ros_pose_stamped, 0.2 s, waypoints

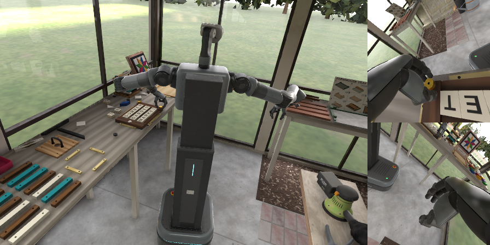R 371 -617 937, -1 -2 -100, 28 96 -2, 44, tips 17 17 124, 26 77 125, 6 77 124, -13 40 67. L 451 291 894, -1 1 -100, -18 98 2, 32, tips 17 -23 123, 26 -71 125, 6 -71 125, -13 -40 67. Base. Camera -1212 64 1744, 86 1 -51, 6 -100 8
right_pose: {position: {x: 0.3711, y: -0.6174, z: 0.9373}, orientation: {x: -0.143, y: -0.990, z: 0.009, w: 0.004}}
right_gripper: {position: 0.0438}
right_thumb: {thumb_x: 0.0166, thumb_y: 0.0165, thumb_z: 0.1236}
right_index: {index_x: 0.0263, index_y: 0.0768, index_z: 0.1249}
right_middle: {middle_x: 0.0056, middle_y: 0.0768, middle_z: 0.1241}
right_ring: {ring_x: -0.0131, ring_y: 0.0403, ring_z: 0.0666}
left_pose: {position: {x: 0.4507, y: 0.2912, z: 0.8943}, orientation: {x: 0.091, y: -0.996, z: -0.008, w: 0.003}}
left_gripper: {position: 0.0317}
left_thumb: {thumb_x: 0.0165, thumb_y: -0.0227, thumb_z: 0.1231}
left_index: {index_x: 0.0257, index_y: -0.0708, index_z: 0.1247}
left_middle: {middle_x: 0.0056, middle_y: -0.0710, middle_z: 0.1245}
left_ring: {ring_x: -0.0131, ring_y: -0.0401, ring_z: 0.0668}
base: {forward: 0.0000, left: 0.0000, turn_left: 0.000}

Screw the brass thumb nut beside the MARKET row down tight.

right_pose: {position: {x: 0.3715, y: -0.6176, z: 0.9372}, orientation: {x: -0.139, y: -0.990, z: 0.009, w: 0.003}}
right_gripper: {position: 0.0445}
right_thumb: {thumb_x: 0.0168, thumb_y: 0.0160, thumb_z: 0.1236}
right_index: {index_x: 0.0264, index_y: 0.0768, index_z: 0.1249}
right_middle: {middle_x: 0.0056, middle_y: 0.0755, middle_z: 0.1240}
right_ring: {ring_x: -0.0134, ring_y: 0.0404, ring_z: 0.0650}
left_pose: {position: {x: 0.4496, y: 0.2894, z: 0.8937}, orientation: {x: 0.444, y: -0.896, z: -0.004, w: 0.001}}
left_gripper: {position: 0.0319}
left_thumb: {thumb_x: 0.0167, thumb_y: -0.0230, thumb_z: 0.1231}
left_index: {index_x: 0.0254, index_y: -0.0705, index_z: 0.1247}
left_middle: {middle_x: 0.0056, middle_y: -0.0702, middle_z: 0.1244}
left_ring: {ring_x: -0.0133, ring_y: -0.0407, ring_z: 0.0659}
base: {forward: 0.0000, left: 0.0000, turn_left: -0.001}
